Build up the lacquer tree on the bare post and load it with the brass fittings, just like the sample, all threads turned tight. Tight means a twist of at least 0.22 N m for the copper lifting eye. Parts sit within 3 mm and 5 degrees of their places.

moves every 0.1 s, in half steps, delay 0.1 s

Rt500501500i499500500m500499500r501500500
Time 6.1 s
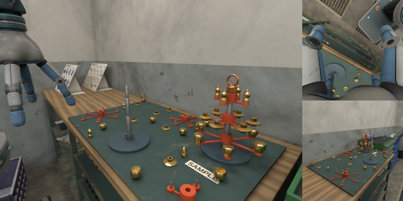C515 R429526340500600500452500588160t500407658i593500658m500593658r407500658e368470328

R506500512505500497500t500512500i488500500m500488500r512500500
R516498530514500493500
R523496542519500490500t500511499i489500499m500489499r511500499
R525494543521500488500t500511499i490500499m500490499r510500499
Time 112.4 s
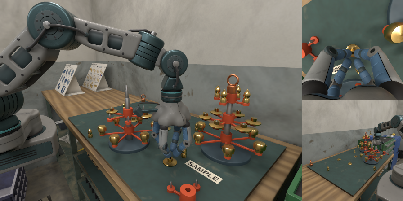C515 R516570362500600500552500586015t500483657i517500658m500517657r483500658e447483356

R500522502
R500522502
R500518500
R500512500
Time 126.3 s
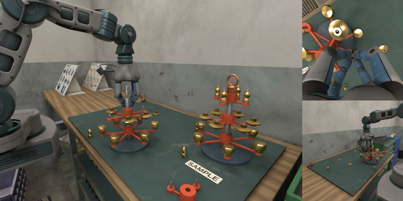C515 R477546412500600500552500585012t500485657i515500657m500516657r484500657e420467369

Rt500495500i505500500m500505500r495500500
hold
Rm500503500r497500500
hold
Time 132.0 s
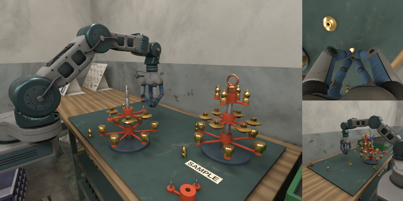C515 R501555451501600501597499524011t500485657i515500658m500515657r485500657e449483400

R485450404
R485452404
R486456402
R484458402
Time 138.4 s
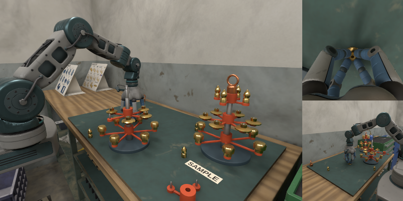C515 R478575450500600500597500525016t500482658i518500658m500517658r483500658e437481397

hold
Ri495500500m500495500r505500500
hold
Ri499500500m500495500r503500500
Rt500502499i496500498m500497498r504500498
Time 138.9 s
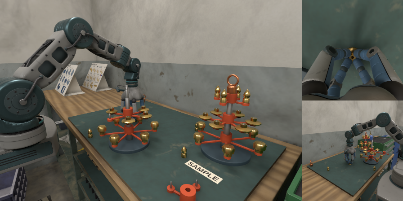C515 R478575450500600500597500525014t500482658i516500659m500515659r484500659e437481397

Rt500505497i491500495m500493495r508500495
Rt500508496i487500493m500489493r512500493
Ri486500493m500488494r513500493
hold
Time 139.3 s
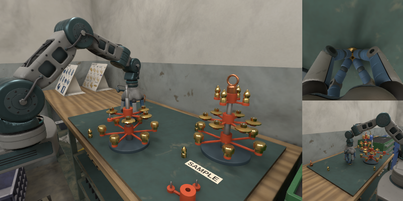C515 R478575450500600500597500525011t500484656i515500657m500514657r485500657e437481397

hold
R500488500
R500474500i488500494
R497454495
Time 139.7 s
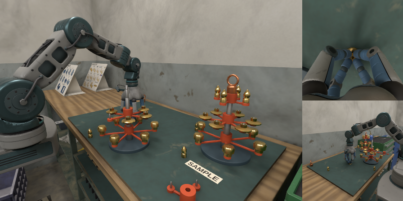C515 R478573449500600500597500525011t500484656i515500657m500514657r485500657e437480396

R495440487
R487428468e474474463
R481422450500500502500e463472446
R470424434501500502500
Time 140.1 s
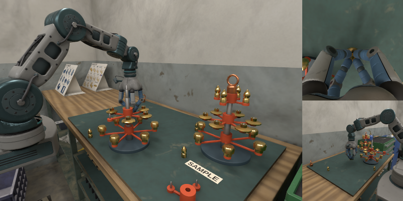C515 R475558443500600500597500525011t500484656i515500657m500514657r485500657e431474388

R467432423
R462438417
R460440417
R458442414
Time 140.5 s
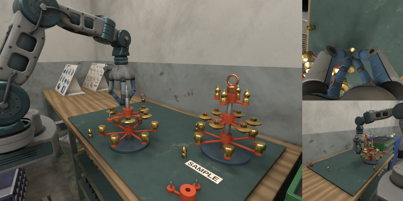C515 R468546428500600501597500525011t500484656i515500657m500514657r485500657e423468377

R456444414
R461448411
R471452405
R490460401
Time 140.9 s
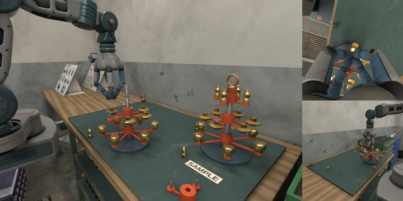C515 R460534409500600501597499525011t500484656i515500657m500514657r485500657e409462362

R510470402
R525484411
R532498425498502500500
R527516445
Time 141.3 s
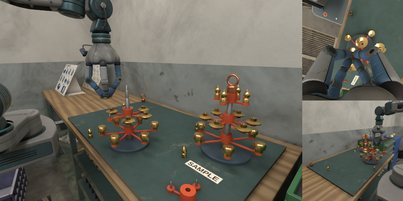C515 R463529388500600501597500525011t500484656i515500657m500514657r485500657e400461353

R519532463
R510536482t500506498i487500493
R504530493499500498500
R500516498
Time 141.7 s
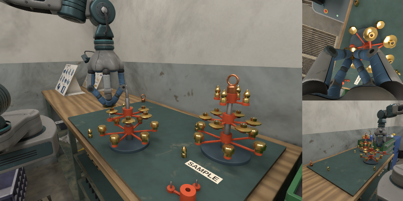C515 R466536382500600501597500524011t500484657i515500657m500514657r485500657e400461353

hold
hold
R500510502
R500518502
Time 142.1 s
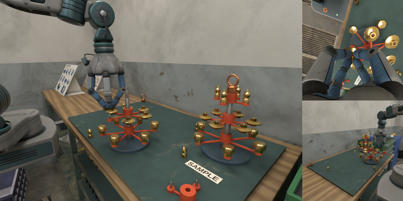C515 R466537383501600500597499524011t500484657i515500657m500514657r485500657e400461353

R498522501498500501500
R500522500
R500524502
R500522500
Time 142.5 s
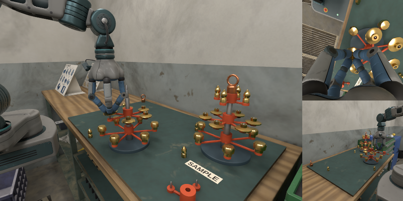C515 R466542383500600499597500524011t500484657i515500657m500514657r485500657e401461353

R500518500
R500516500
R500512500
hold
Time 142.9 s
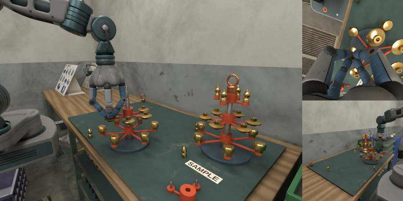C515 R466546383500600499597500524011t500484657i515500657m500514657r485500657e402461354

hold
hold
R500502500t500503499i494500497m500494497r507500497
Rt500499500i500500499m500499500r499500500
Rt500498500i502500500m500502500r498500500
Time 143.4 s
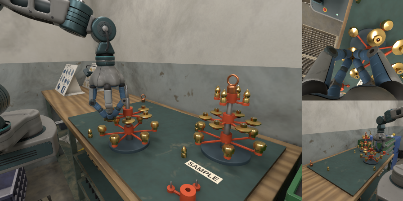C515 R466546383500600499597500524011t500484657i515500657m500514657r485500657e402461354

Rt500496500i504500500m500504500r496500500
Rt500495500i506500500m500508500r494500500
Ri507500500m500509500r493500500
Rt500498500i506500500m500508500r494500500
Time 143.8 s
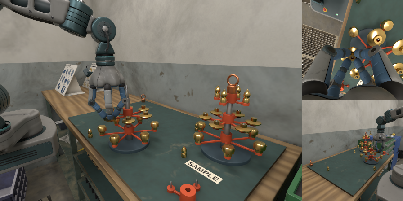C515 R466546383500600499597500524019t500479657i519500657m500517657r481500657e402461354

Ri505500501r497500500
R502492499502500499500i502500501m500500501r499500500
R504476493505502497500i499500500m500498500r501500500
R518468475505504495500t500488500i510500500m500510500r489500500
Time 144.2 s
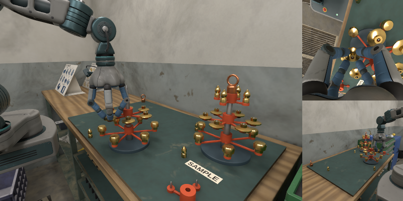C515 R466545382501600501597499524028t500477657i525500658m500524658r476500658e401461353

R537470453508506494500
R554480434508506492500
R564490420508504492500
R569500415508504492500e531516481
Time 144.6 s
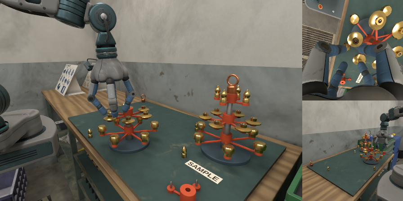C515 R475540372506600506598493520049t500466657i534500658m500534657r466500658e403462350

R573508414508504492500e541522475
R569520415508506492500
R567536421508506492500
R567548425510506492500
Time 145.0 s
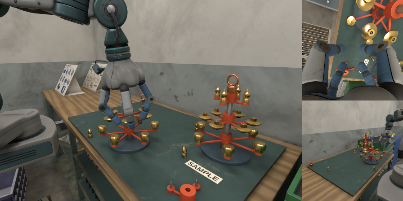C515 R490542353512599512598487516050t500466657i535500658m500535657r465500658e414467344

R566554429510506490500
R569556434510506492500
R572556439510506492500
R575554441510506494500e570556457
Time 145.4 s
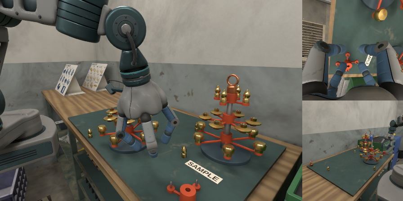C515 R505554339517597519597481511050t500466657i535500658m500535657r465500658e428475336

R572548445510504494500e570560457
R564542455509504496500e562554463
R548532468507504496500e545540473
R529520482e526526485
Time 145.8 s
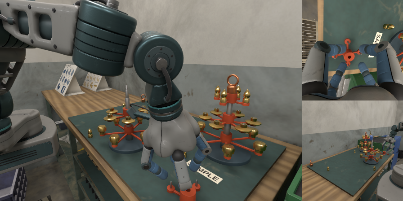C515 R519564328520595525597477506050t500466657i535500658m500535657r465500658e441486328

hold
R502500499
hold
R500500500
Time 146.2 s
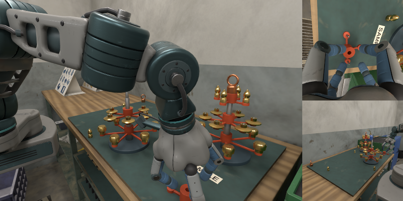C515 R522565326522594526597476506050t500465657i535500658m500535657r465500658e443488327

R500504502
R500510502
R500518500
R500526500
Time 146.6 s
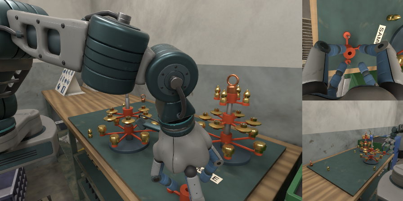C515 R522567326522594526597476506050t500465657i535500658m500535657r465500658e443488327

R500530500500502498500t500505500i495500500m500495500r505500500
R500526500
R500520500t500505500i495500500m500495500r505500500
R500514500t500505500i495500500m500495500r505500500
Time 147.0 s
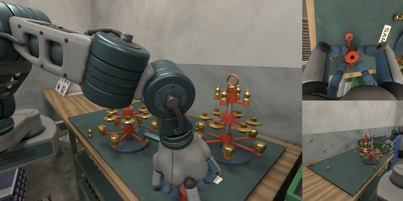C515 R522573326523594526597475505041t500470657i530500658m500530657r470500658e443490327

Rt500505500i495500500m500495500r505500500
R500502500t500499500i495500500m500495500r505500500
Rt500498500i499500500m500499500r505500500
Rt500505498i493500497m500494497r506500497
Rt500515495i480500491m500481491r518500491
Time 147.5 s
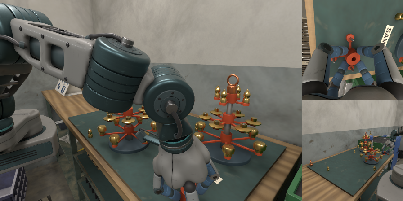C515 R522574326523594526597475505036t500471657i528500658m500527658r474500658e443490327

Rt500521491i470500484m500472485r528500484
Rt500515493i475500487m500477488r523500488
Ri476500488m500477489r522500489
hold
hold
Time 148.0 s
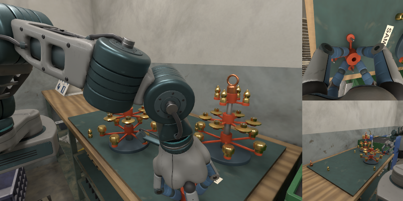C515 R522574326523594526597475505031t500475657i526500658m500525657r476500657e443490327

R498486501
R494472507500502500500
R485452521499502498500t500515493i474500487m500476488r523500488
R475436537497502497500t500514494i476500488m500478489r521500489
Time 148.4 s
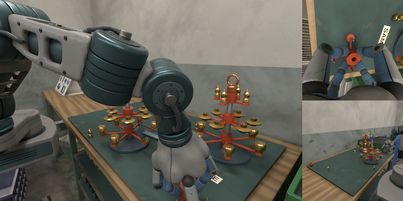C515 R520569328523594525597475504031t500475657i526500657m500525657r476500657e440486328

R464424549497504495500t500516493i473501486m500475487r525501487
R458420558497504495500t500519491i470501483m500472484r527501485
R455418561495504495500t500521490i467501481m500469482r530501483e427450539
R457416564495502495500i467501481
